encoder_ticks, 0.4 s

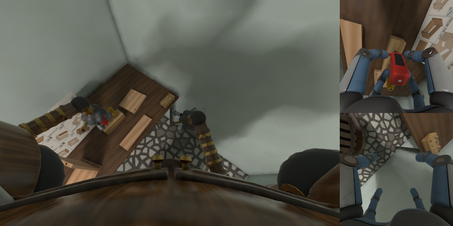R joints -16 -18 -3 118 -1 -79 51, 466 -96 158, 32 12 -94, 81 -55 21, 144, tips 0 -82 179, 82 0 179, 0 82 179, -82 0 179. L joints 93 66 -127 113 42 -68 -23, 450 478 184, 11 10 -99, -48 88 4, 66, tips 0 42 178, 42 -1 179, 0 -43 179, -43 -1 179. Torso joints 617. Base. Camera 95 5 1079, 42 1 -91, 2 -100 0
1868,1838,2009,3389,2042,1147,2629,144,0,-82,179,82,0,179,0,82,179,-82,0,179,3107,2803,602,3339,2527,1270,1789,66,0,42,178,42,-1,179,0,-43,179,-43,-1,179,617,0,0,2048

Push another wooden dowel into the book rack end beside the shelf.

1868,1838,2009,3389,2042,1147,2629,144,0,-81,179,82,0,179,0,82,179,-82,0,179,3114,2845,640,3405,2569,1228,1797,66,0,43,178,42,-1,178,0,-43,179,-43,0,179,617,0,0,2048
